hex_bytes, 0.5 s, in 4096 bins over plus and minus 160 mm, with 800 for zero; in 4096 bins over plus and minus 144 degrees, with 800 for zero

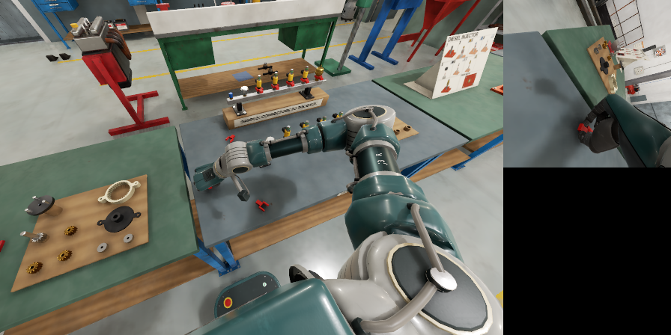R -158 539 316, -16 91 38, -92 0 -39, 2, tips 15 35 124, 16 58 126, 6 44 71, -10 40 63, -21 39 57. Base. Camera 554, 0 80 60, 100 0 0

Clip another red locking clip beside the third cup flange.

7236FF5EF800800800FF57FE7AB81F7F385981C8018047C380380B7D27FA8087E0800800800
